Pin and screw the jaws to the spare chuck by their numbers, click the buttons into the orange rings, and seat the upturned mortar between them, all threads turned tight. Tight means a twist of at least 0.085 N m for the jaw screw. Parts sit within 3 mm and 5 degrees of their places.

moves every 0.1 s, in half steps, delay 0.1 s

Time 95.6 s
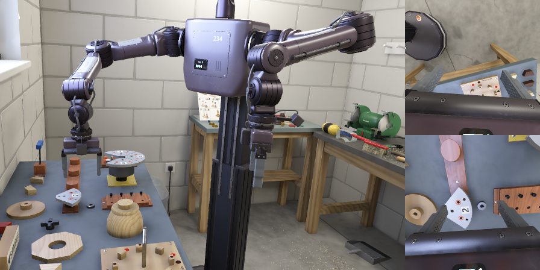C514 R402612527501600500595499531096e400511596 L538575454500600499494499400110e599482488

R467536452499502501500
R480532474
R490522491
R496508502
hold
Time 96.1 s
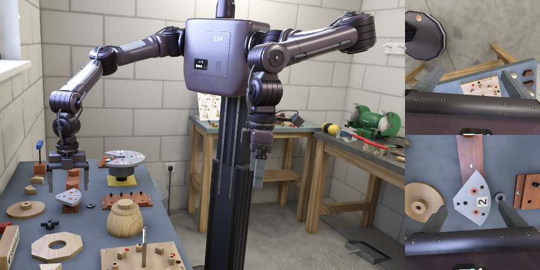C514 R396620517500600500595500530096e408516582 L538575454500600500494500400110e599482488

hold
hold
R500508503
R500518503
R500522503
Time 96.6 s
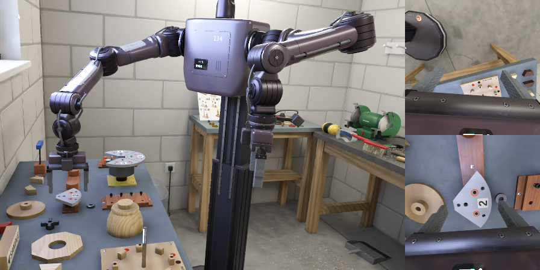C514 R396622517500600500595500530096e409517582 L538575454500600500494500400110e599482488

R501522501
R502516504
R502510504
R500504503
hold
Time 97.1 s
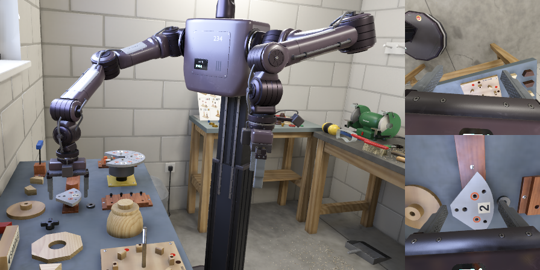C514 R396627517500600500595500530096e411520580 L538575454500600500494500400110e599482488

hold
hold
hold
R500498506
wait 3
R500498503500498500460
R500498503500498500460
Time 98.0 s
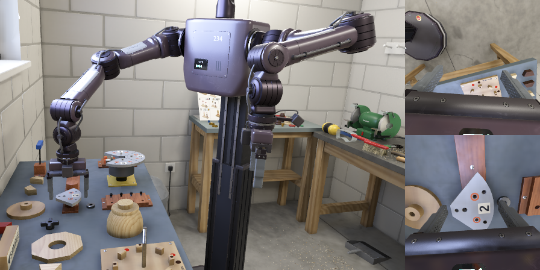C514 R396627517500600500595500531096e411520580 L538575454500600500494500400110e599482488

R502498504500500500460
hold
R502498504500500500460
R500498503500500500460
R500498503500500500490
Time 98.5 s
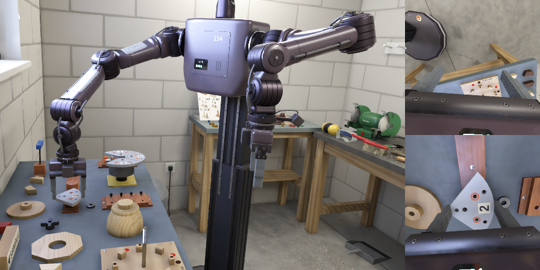C514 R396627517500600500595500531079e411520580 L538575454500600500494500400110e599482488

R500498503500500500490
R502488504499500499490
R502472504
R499462507499496501500
R502460513500486500500
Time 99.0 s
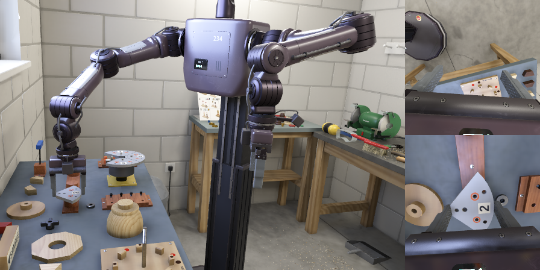C514 R396623517500600500595500531078e410518581 L538575454500600500494500400110e599482488

R507460522500468500500
R509462535500446500500
R513464546500432500500e474462533
R514468553500426500500
R515472556500424500500
